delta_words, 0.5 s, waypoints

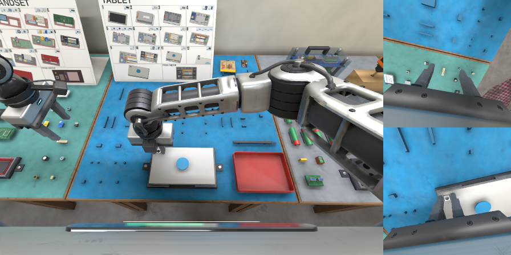R -104 483 219, 0 100 -1, 100 0 -2, 19. L -377 407 258, 0 100 0, -1 0 -100, 60. Base. Head 0 58. Camera 518, 0 85 53, 100 0 0

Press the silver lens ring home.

R up 6 close 19 E500499
